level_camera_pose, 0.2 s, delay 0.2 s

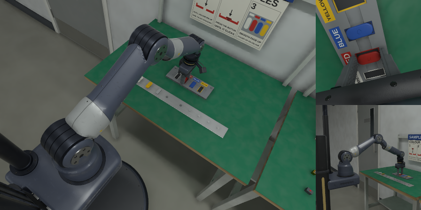R 197 827 706, 1 100 0, -58 0 -81, 44. Base. Camera 849, 6 84 54, 100 -7 0
R549707426501600500442500419044 B500500500

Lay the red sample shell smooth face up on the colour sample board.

R550707426501600500442500419041
